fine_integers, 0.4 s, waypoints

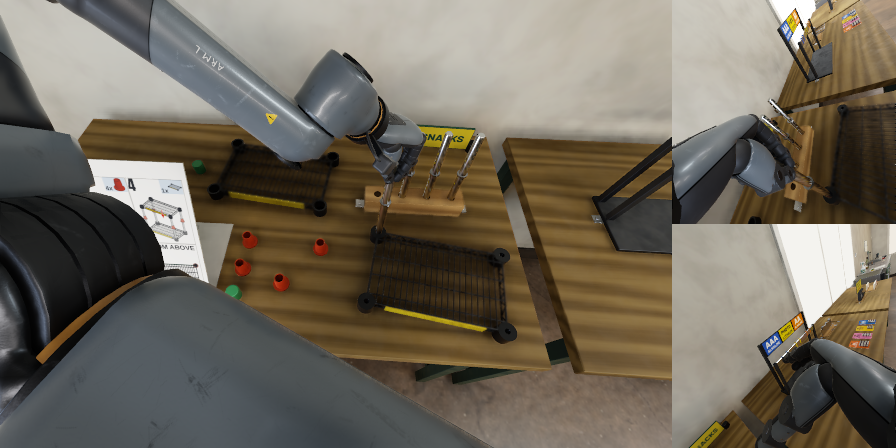R 467 -343 411, 59 61 -53, 72 -69 0, 96, tips 17 -13 122, 29 106 123, 6 107 125, -18 107 121. L 472 113 240, 2 -1 -100, -88 47 -3, 1, tips 18 -37 123, 24 -50 123, 6 -61 125, -13 -41 58. Base. Camera 111 35 644, 47 25 -85, 47 -88 0
46664,-34287,41124,-22675,-9661,-12533,9600,1685,-1270,12194,2906,10598,12349,560,10702,12461,-1797,10681,12107,47153,11253,23954,-16147,26772,-320,130,1779,-3732,12276,2373,-4955,12300,560,-6069,12550,-1336,-4096,5767,0,0,0

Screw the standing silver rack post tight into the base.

46633,-34503,41062,-22675,-9639,-12539,9600,1682,-1267,12194,2905,10594,12350,560,10697,12462,-1797,10676,12109,47203,11387,23937,-10566,29378,-243,0,1959,-5924,11369,2376,-4365,12048,560,-4280,11728,-1326,-4107,5754,4,0,4
